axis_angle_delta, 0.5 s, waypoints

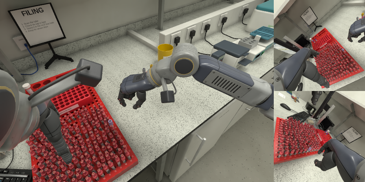R 647 -22 169, 15 14 -98, 69 70 20, 12, tips 15 28 124, 15 66 125, 7 44 74, -10 40 66, -21 39 60. L 581 182 287, 0 0 -100, -100 0 0, 96, tips 15 12 123, 21 -106 124, 4 -106 125, -13 -107 122, -28 -104 102. Camera 351 123 555, 61 -37 -70, -57 -82 -6

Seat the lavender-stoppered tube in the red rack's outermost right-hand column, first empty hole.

right position: -1.4 -2.4 0.8; rotation: -0.26 0.91 0.33 0.4; gripper: 1.2; thumb: 0.0 0.0 0.0; index: 0.0 0.0 0.0; middle: 0.0 0.0 0.0; little: 0.0 0.0 0.0
left position: 0.0 0.1 0.0
